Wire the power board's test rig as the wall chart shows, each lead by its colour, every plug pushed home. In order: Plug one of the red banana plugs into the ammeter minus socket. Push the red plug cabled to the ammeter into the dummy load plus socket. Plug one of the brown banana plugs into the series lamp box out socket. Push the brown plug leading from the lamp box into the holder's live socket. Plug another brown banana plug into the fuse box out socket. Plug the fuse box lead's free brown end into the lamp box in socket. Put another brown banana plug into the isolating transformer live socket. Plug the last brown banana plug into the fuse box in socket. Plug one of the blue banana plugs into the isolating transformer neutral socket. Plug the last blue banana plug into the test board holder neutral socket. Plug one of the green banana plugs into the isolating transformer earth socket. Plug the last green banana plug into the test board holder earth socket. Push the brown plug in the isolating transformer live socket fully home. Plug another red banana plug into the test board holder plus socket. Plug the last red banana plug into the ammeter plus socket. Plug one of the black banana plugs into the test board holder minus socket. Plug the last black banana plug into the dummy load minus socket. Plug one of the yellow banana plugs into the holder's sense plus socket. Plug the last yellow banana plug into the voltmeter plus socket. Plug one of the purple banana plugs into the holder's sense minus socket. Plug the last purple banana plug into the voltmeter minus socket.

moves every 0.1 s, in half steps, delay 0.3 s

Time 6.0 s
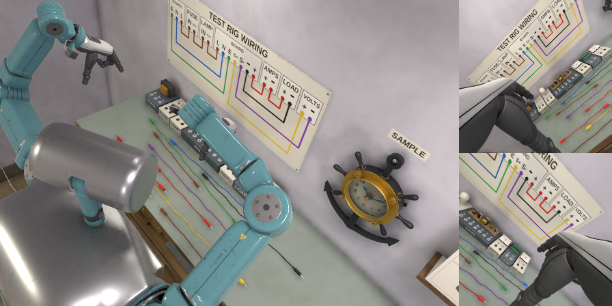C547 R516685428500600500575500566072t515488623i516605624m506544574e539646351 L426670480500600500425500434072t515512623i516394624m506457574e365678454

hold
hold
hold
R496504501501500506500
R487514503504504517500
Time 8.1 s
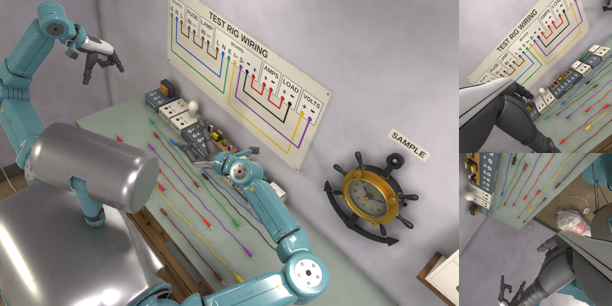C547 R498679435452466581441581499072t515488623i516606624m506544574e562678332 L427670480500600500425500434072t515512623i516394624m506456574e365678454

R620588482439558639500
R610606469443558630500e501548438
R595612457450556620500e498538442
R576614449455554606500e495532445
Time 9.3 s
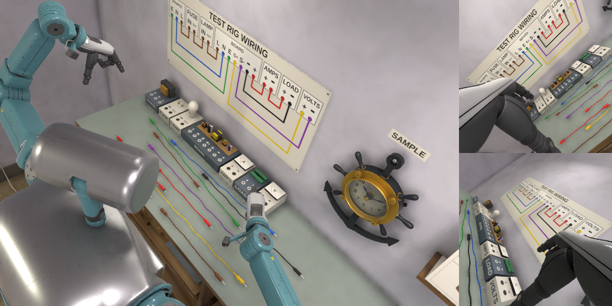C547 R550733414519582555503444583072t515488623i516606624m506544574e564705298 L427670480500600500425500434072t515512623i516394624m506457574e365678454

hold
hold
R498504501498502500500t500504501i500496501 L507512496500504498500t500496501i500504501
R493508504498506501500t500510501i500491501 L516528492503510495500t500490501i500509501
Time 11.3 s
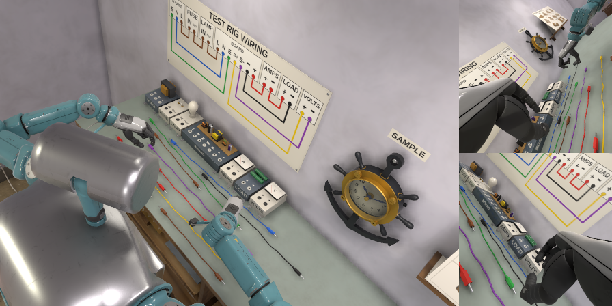C547 R534753417516595529544467584015t517525606i518565607m506543574e557718320 L460728464543590503410542507009t516471623i516437624m506457573e354706437

R479520509492512506500t500501500i500499500m500500499 L547532503523526499500i499493502e541480553
R482520508490512506500t500503499i500496499 L545512511527522507500
R482522508490514506500t500499501i499503501m500500501 L543500519531520510500
R481520510492514506500 L542494521531518510500e549504537
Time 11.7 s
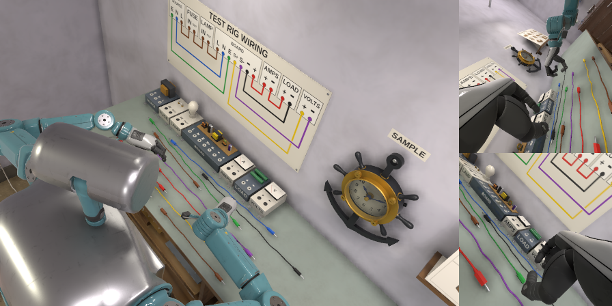C547 R530758419514597522554474580008t517530606i518562607m506543574e552722327 L470742462550586502418547531014t515473624i515433625m506457574e360709444

R479520509492514506500 L542494521531518510500
R480518507492514506500i500501500 L545494519533520510500
R482520508492514506500 L546492522533520508500
R482520508492512506500 L544492521531518508500
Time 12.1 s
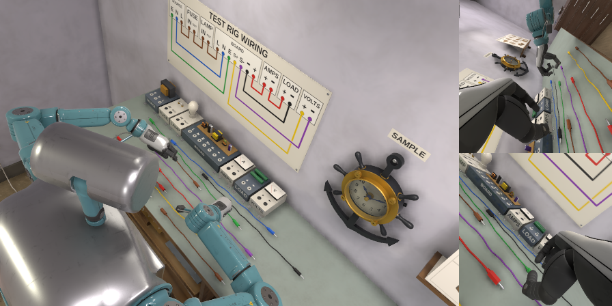C547 R526762421511598514563482576009t517529606i518564608m506543574e547725333 L479742466546588514421533552016t515475624i515432625m506457574e370705454

R482520508493512504500 L540494520531518510500
R484518506493512504500 L538496520529516509500
R486514505495510505500 L530496513521512505500
R491508504497506503500 L520496509514508503500
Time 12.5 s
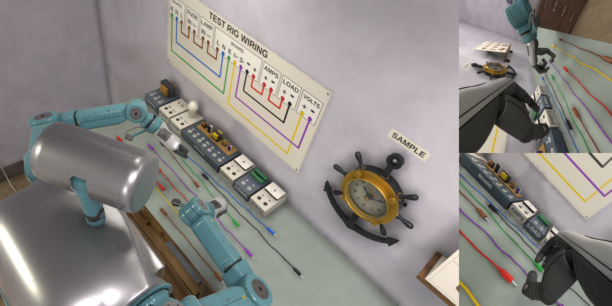C547 R521766422507599508571490570010t517529606i518565608m506543575e542727339 L489741471543586528428514568016t515475624i515432625m506457574e383712459

L509498504508504502500
hold
R500500500
hold
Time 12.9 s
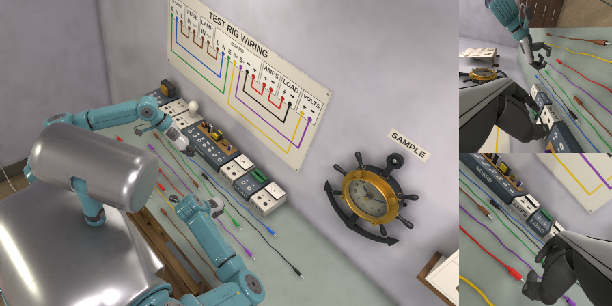C547 R519769423505600504575494566010t517529606i518565608m506543575e538729343 L494740474542583536434501575016t515475624i515432625m506457574e393714461

R500502500
R500516500
R500534500
R500546498e495510495
R499550498
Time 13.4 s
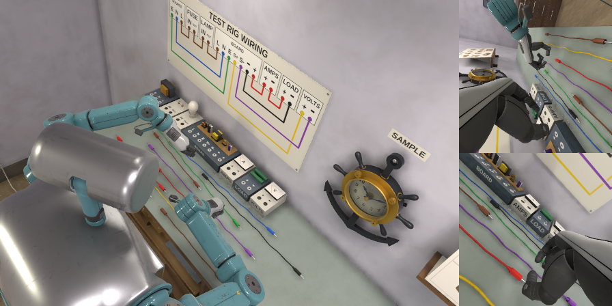C547 R519769423505600504575494566010t517529606i518565608m506543575e538729343 L494740475542583537434500575016t515475624i515432625m506457574e393715461

R500540500
R500528500
R500518500
R500512500
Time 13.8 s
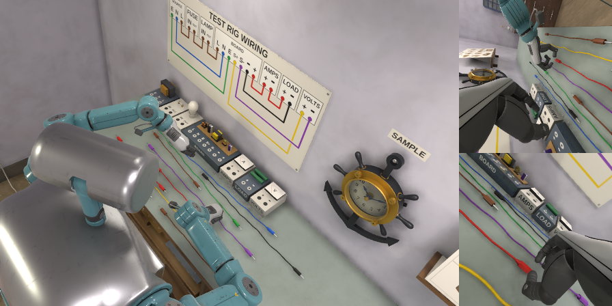C547 R519779422505600504575494566010t517529606i518565608m506543575e536731341 L494740475542583537434500575016t515475624i515432625m506457574e393715461

R500506500
hold
R500502500
hold
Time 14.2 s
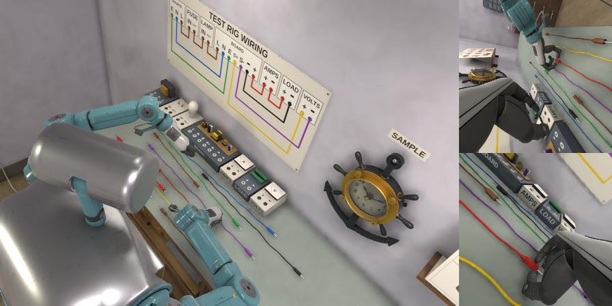C547 R519782423505600504575494566010t517529606i518565608m506543575e535733341 L494740475542583537434500575016t515475624i515432625m506457574e393715461

Rt500503500i500497500
Rt500505500i500495500
hold
Ri501495500
Ri501495500
Rt501501500i501495500
Rt501498500i500499499m500500499
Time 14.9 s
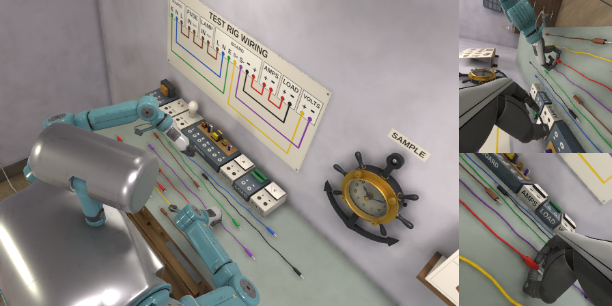C547 R519783423505600504575494566004t517533606i518561608m506543575e535733341 L494740474542583537434500575016t515475624i515432625m506457574e393715461

Rt501501499i500498498m500500497
hold
Rt500504499i500497499m500500497
Rm500500497
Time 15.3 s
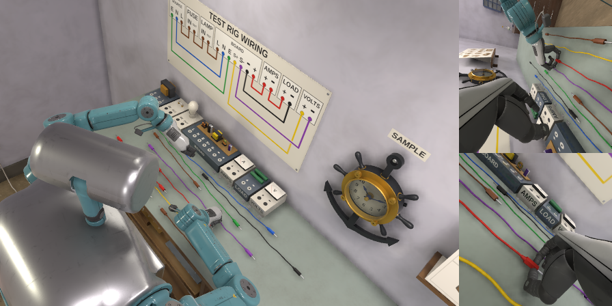C547 R519782423505600504575494566002t518533606i519558608m506543574e535733341 L494740475542583537434500575016t515475624i515432625m506457574e393715461

Ri501496499m500500497
Rm500500497
Rm500500497
R500498500
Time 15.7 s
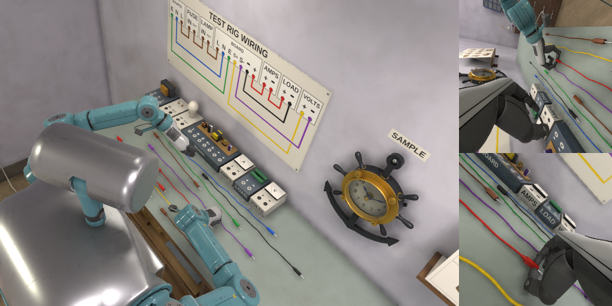C547 R519783423505600504575494566002t518534606i518558608m506543571e535733341 L494740474542583537434500575016t515475624i515432625m506457574e393715461

R500496500m500500497
R500490500
R500484500
R500482500
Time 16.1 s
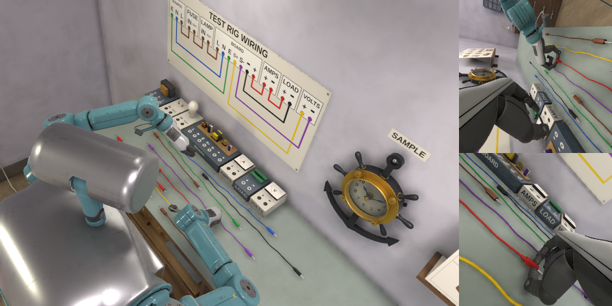C547 R519782423505600504575494566001t518534606i519557608m506544567e535733341 L494740475542583537434500575016t515475624i515432625m506457574e393715461

R502478500
R504470501503500505500
R504462499508500508500
R509450496515500514500t500504499i500497499m500501500e530490477
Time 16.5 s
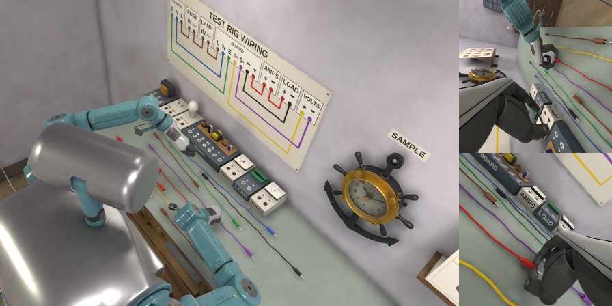C547 R519780423505600504575494566001t518534606i519556608m506544565e536732341 L494740475542583537434500575016t515475624i515432625m506457574e393715461

R514440495522498520500e537488466
R515432498525498523500e535490457
R514430495527498523500e532492454
R514430495527498525500e528492453
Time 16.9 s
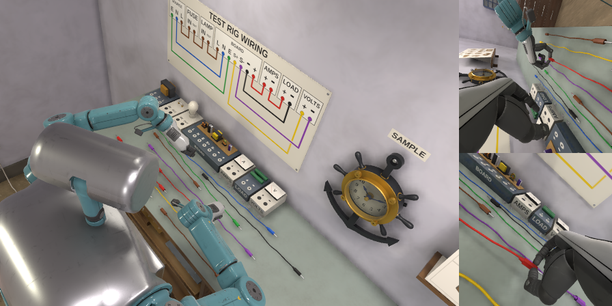C547 R520772422499600510575494566001t518534606i519556608m506544565e539731338 L494740475542583537434500575016t515475624i515432625m506457574e393715461

R516430496527498525500e526492455
R516432496527498525500
R516438496527498523500
R515444498527498523500 L500500498
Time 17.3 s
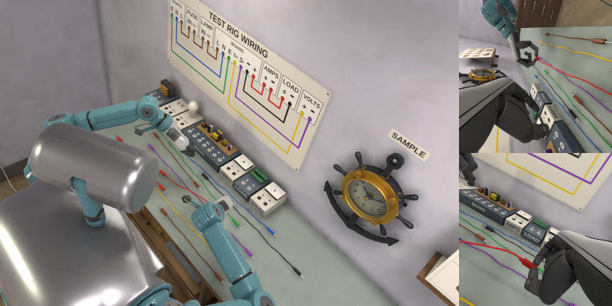C547 R522757422482594529575494566001t517535606i518557608m506544565e547729329 L494740475542583537434500575016t515475624i515432625m506457574e393715461

R515450498527498525500 L499500494
R517452498527498525500i501496498 L498504481
R517456496527498523500 L497508462
R516456496527498523500e506500460 L497512437
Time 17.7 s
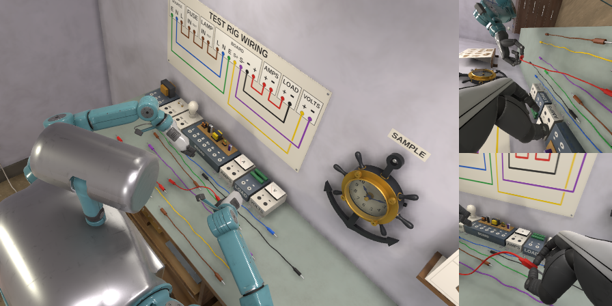C547 R525743422466582546575494566001t517535606i518557608m506544565e550728320 L494740474542583537434500575016t515475624i515432625m506457574e393715461

R515458498525498523500 L496516417
R513454499522498520500 L495518402
R509454498515500514500 L496518398
R504456499508500508500 L497518404
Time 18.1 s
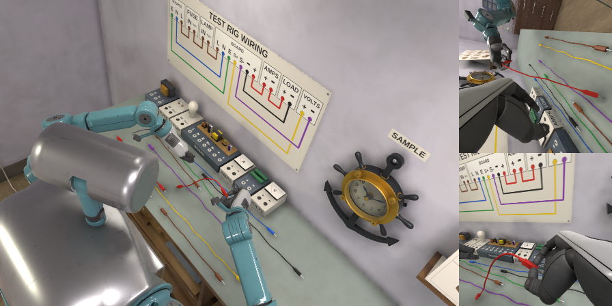C547 R527732422452564560575495566000t517535606i519557608m506544565e551729311 L494742467542583537434500575016t515475624i515432625m506457574e391715460

R502460500505500503500 L496516417
R500472500 L497512437
R500482500 L498506458
L499504479
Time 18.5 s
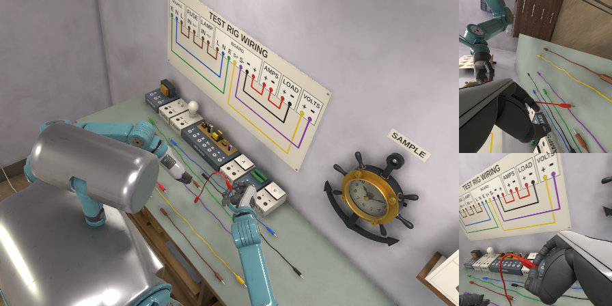C547 R529722422446551566575495566000t517535606i519557608m506544565e552728308 L493745446542583537434500575016t515475624i515432625m506457574e390719458

hold
R500500500
hold
hold
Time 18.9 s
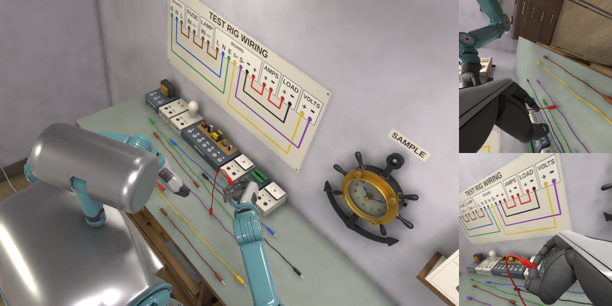C547 R529717422445550567575494566000t517535606i519557608m506544565e553726309 L492747436542583537434500575016t515475624i515432625m506457574e391723456

L516510496498502500500t500498500i500502500
L534522488497502497500t501493499i501506499
L556538481493500494500t500498500i500502500
L572550476492498492500t501493499i501507499m500500499
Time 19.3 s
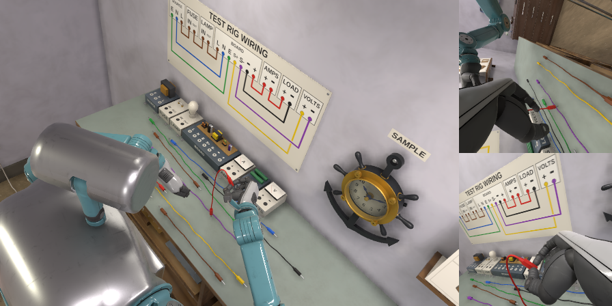C547 R529717422445550567575495566000t517535606i519557608m506544565e553726309 L492747436542583537434500575016t515475624i515432625m506457574e391723456

L578556478492500492500t500502500i499498500m500500501
L572556483493500494500m500500501
L557552493t499504501
L541546502499500498500
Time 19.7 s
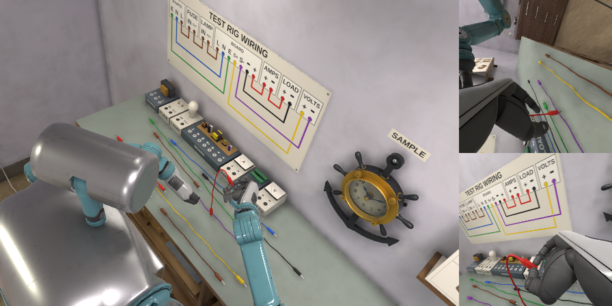C547 R529717422445550567575495566000t517535606i519557608m506544565e553726309 L503755432545583533434506575009t515471624i516436625m506457574e400732452

L525538508
L516530510
L511518507
L507512506
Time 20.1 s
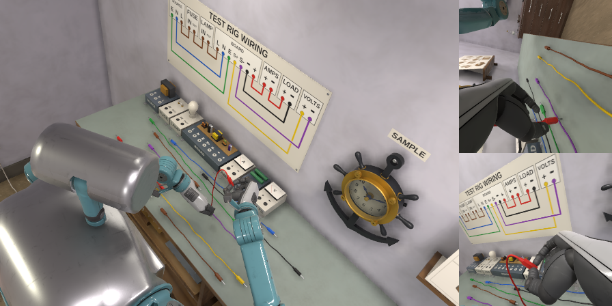C547 R529717422445550567575495566000t517535606i519557608m506544565e553726309 L516766430547583530435510575013t515473624i515434625m506457575e410738447

L503506503
hold
hold
L502498500499500506500t500496500i500502500
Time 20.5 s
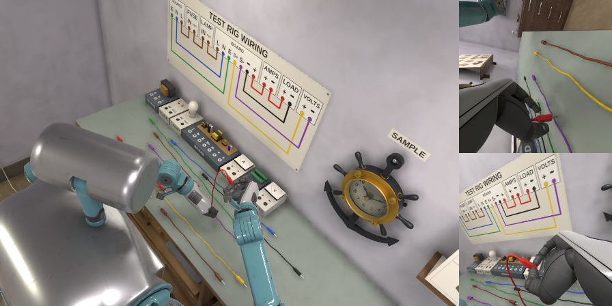C547 R529717422445550567575495566000t517535606i519557608m506544565e553726309 L518771432548583530435510575013t515473625i515434625m506457575e411739446

L502498500500500510500t500493500i500504500
L502498500
Lt500495500i500504500
Lt500495500i500504500
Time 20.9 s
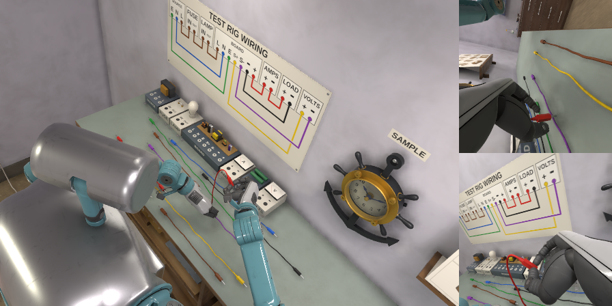C547 R529717422445550567575495566000t517535606i519557608m506544565e553726309 L519771432546583530434510575012t515473625i515434625m506457575e412739446

Lt500495500i500504500
Lt500495500i500504500
Lt500498499i500502499
Lt501493498i501506498m500500498
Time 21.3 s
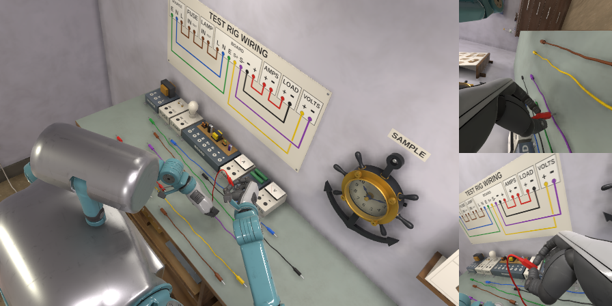C547 R529717422445550567575495566000t517535606i519557608m506544565e553726309 L519771432544585530434508575003t515465625i515439625m506457575e413739447

Lt501489496i502511496m500500497
Lt501486495i502514496m500500497
Li502513496m500500497
L502498500m500500497
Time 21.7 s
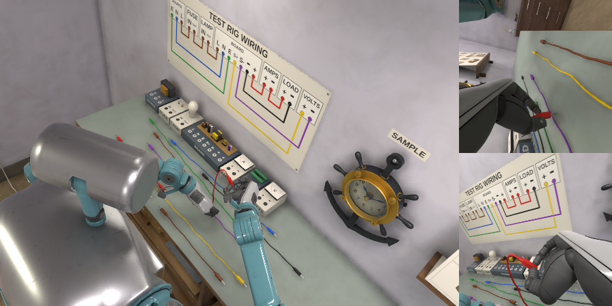C547 R529717422445550567575495566000t517535606i519557608m506544565e553726309 L519771432544585530434508575000t515463625i516440625m506457574e413739447

R503506503500502500500 L501492504m500500497
R509512504500504500500 L504482509m500500497
R515522508500508502500 L507468520502500500500
R520530509500512502500 L511456531504500501500m500500497
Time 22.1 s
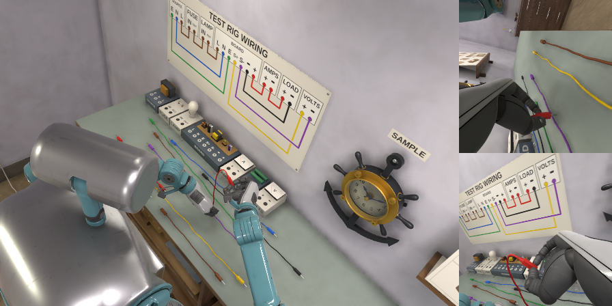C547 R529717422445550567575495566000t517535606i519557608m506544565e553726309 L519771432544585530434508575000t515462624i516441625m506456570e414739447

R526538511498514501500 L515456549504500501500
R528540513498516501500e485518502 L522460563504500501500m500500497
R527542515500516502500e483520504 L525466574503500503500
R527542515500516502500e480522505 L526470578506500501500m500499497
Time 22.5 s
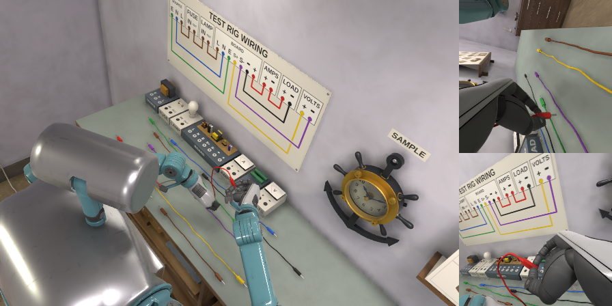C547 R532722423449550570579495561000t517535606i519557608m506544565e551729309 L520764436544584531434506575000t515462624i516441625m507456567e416736450

R528542513500518502500e478524507 L528472581506500501500
R528540513500518500500 L528474579504500501500
R528542513498516500500 L528482571504500501500
R527542515498516501500 L528492561
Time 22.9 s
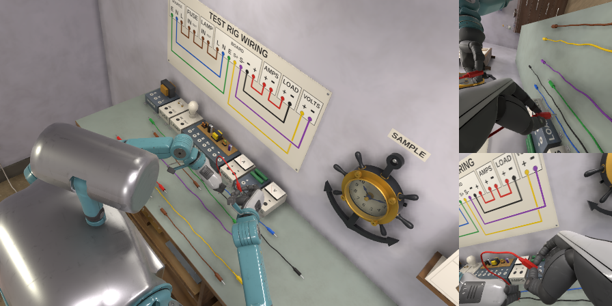C547 R539731427456550574585497552000t517535606i519557608m506544565e548733310 L525757451543584534434503575000t515462624i516441625m507456564e421729455

R529542515500518502500 L531504549
R528540513500516502500 L534512539
R526538512500516502500 L532516530
R524534512500514502500 L527516525
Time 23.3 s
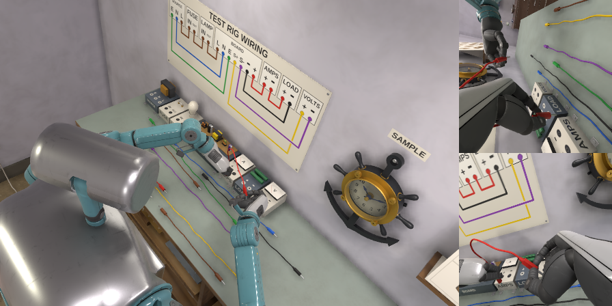C547 R545739430465551579591498541000t517535606i519557608m506544565e543738312 L531753467542583536434501576000t515462624i516441625m507455563e429724457

R517526508500510500500 L520512517
R511516505498506500500 L514508512
R505508503500504500500 L507504506
R502502500500502500500
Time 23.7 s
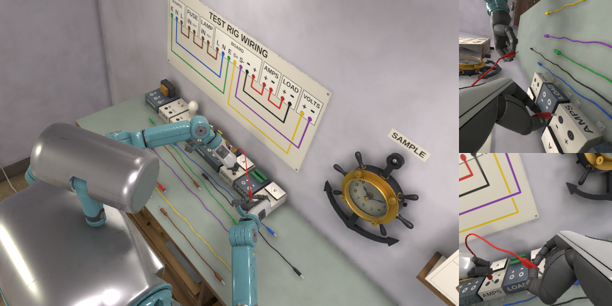C547 R551747433473550582595500531000t517535606i519557608m506544565e538742315 L538756474542583536435501576000t515462624i516441625m507455563e437722456

L500500500502500500500
hold
hold
L497502503499500498500
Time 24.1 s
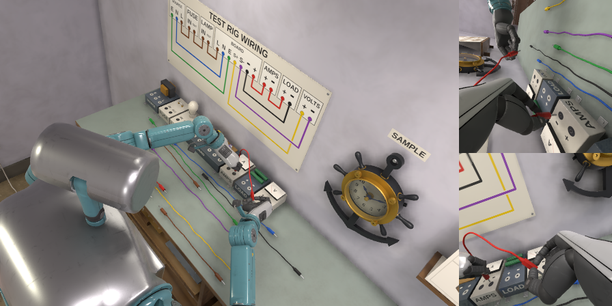C547 R552750433476550583596500528000t517535606i519557608m506544565e536743315 L540757475542583536434501575000t515462624i516441625m507455563e439721455

L497506505495500495500
L497512505495500495500
L497512503497500495500
L498512501
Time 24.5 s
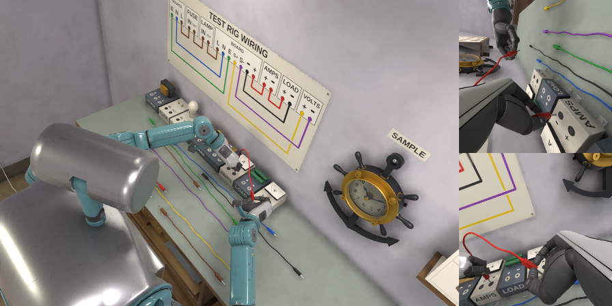C547 R552750433476551583596500528000t517535606i519557608m506544565e536743315 L540757475543583536434501576000t515462624i516441625m507455563e439721455

L500510502
L500508500
L500506500
hold
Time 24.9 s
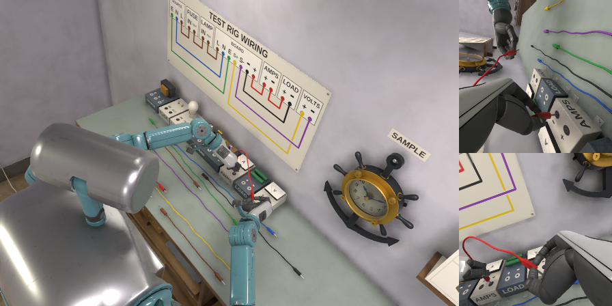C547 R552750433476551583596500528000t517535606i519557608m506544565e536743315 L539760476545582534434505575000t515462624i516441625m507455563e438723454

L500504500
hold
hold
L499504498502500499500t503485494i503515494
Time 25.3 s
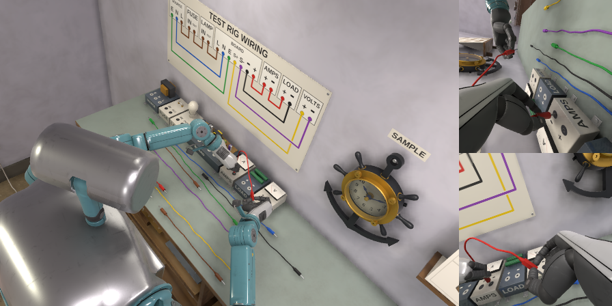C547 R552750433476551583596500528000t517535606i519557608m506544565e536743315 L539761476545582534434505575000t514462624i516441625m507455563e438723454

L497504497503500497500t503481492i503520492
L496504499503500497500t503480492
Li504520492
hold
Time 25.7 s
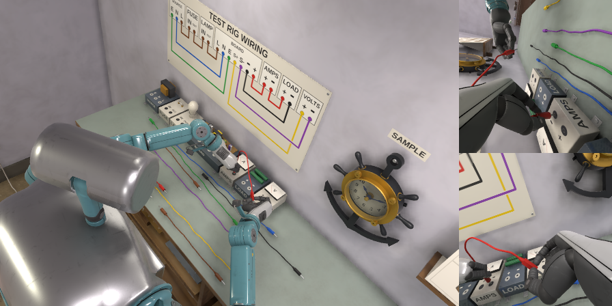C547 R552750433476551583596500528000t517535606i519557608m506544565e536743315 L539761476546582535435505575000t514462624i516441625m507455563e438724454

L500506500
L500512502
L497518503
L495522505
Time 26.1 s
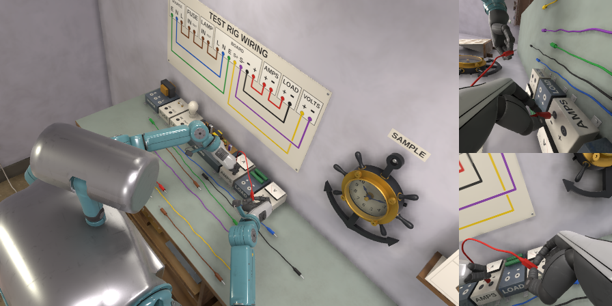C547 R552750433476551583596500528000t517535606i519557608m506544565e536743315 L539761476547580536435505576000t514461624i518441626m507455563e436725454

L493524502t506481493
L493524502
L493526504t508481493
L493528504
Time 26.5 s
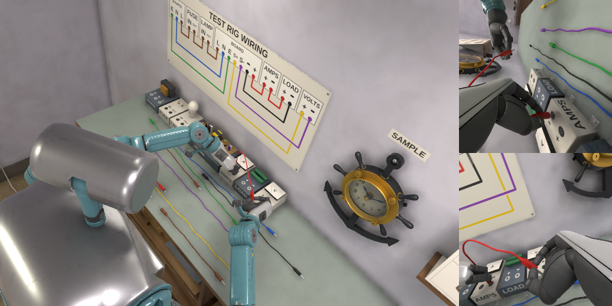C547 R552750433476551583596500528000t517535606i519557608m506544565e536743315 L539762476548580536435505576000t512460623i519441626m507455563e436725453

L493528502
L496528501t506482492
hold
hold
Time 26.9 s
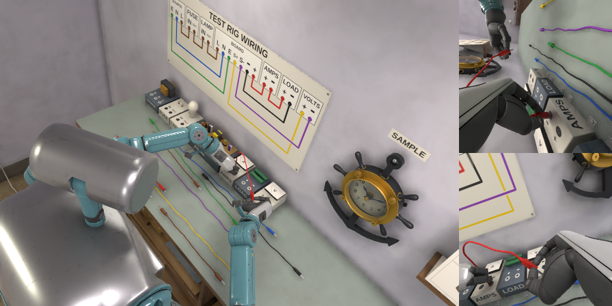C547 R552749433476551583596500528000t517535606i519557608m506544565e536743315 L539763476549580536435506576000t512460623i519441626m507455563e436726453

hold
hold
L498512501t505491497i500511496
L500504500t501500500i500501500
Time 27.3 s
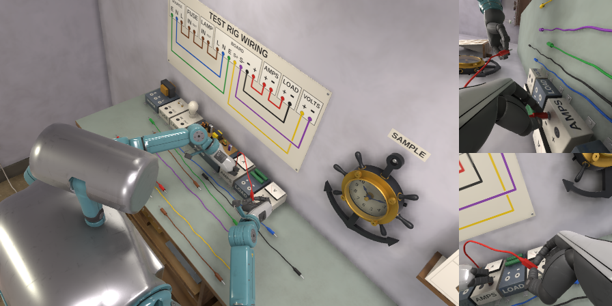C547 R552750433476551583596500528000t517535606i519557608m506544565e536743315 L539764476549580536435506576000t509459622i519441626m507455563e436726453

L500500500t500501500i500499500
L500498500t500501500i500498500
Lt501501500i500498500
Lt501502500i500498500
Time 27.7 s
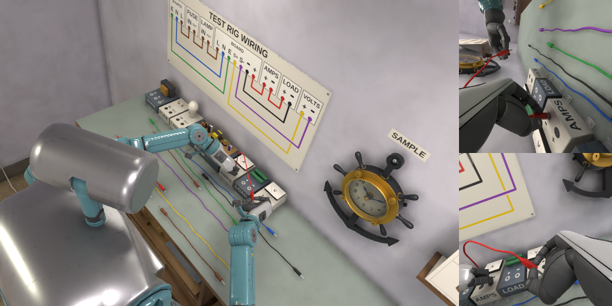C547 R552750433476551583596500528000t517535606i519557608m506544565e536743315 L539764476548580536435505575000t509460623i519441626m507455563e436726453

Lt503509501i498495500m500501504
L502500499t504508501i497496499m500501506
Lt504507501i497498499m500500507
L500500500t504503501i498500500m500500506
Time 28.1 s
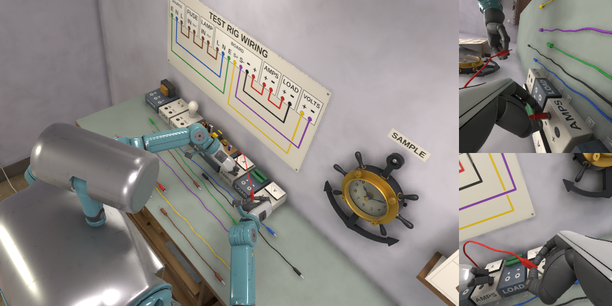C547 R552750433476551583596500528000t517535606i519557608m506544565e536743315 L538764476547581536435505575001t509462623i519438626m507455563e436726453

Lm500500505
Lm500500502
L500500500500502500500t501497500i500503500m500500503
L502498500501514502500t501494500i500506500
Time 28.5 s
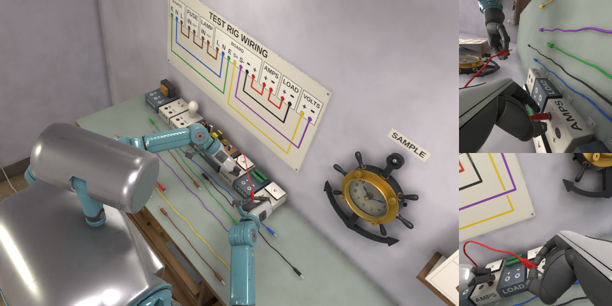C547 R552750433476551583596500528000t517535606i519557608m506544565e536743315 L539764476547581536435505576011t513471624i516434625m507456570e436726453

L502496499505528505500t500495500i500506500
L502496499506534508500t500495500i500506500
L502496499504534507500t500496500i501506500
L502496499503524505500t500499500i501506500
